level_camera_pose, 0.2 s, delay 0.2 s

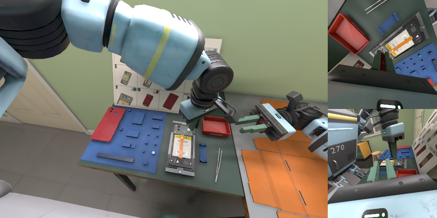R 239 328 220, -98 0 -18, -18 0 98, 20. L 103 365 245, 0 100 0, -89 0 -46, 10. Base. Head 9 49. Camera 439, 0 75 66, 100 0 0
R560582305402500482482500598020 L526591311500600500411500454010 B500500500 E500500

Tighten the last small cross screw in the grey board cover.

L526593311500600500401500511000
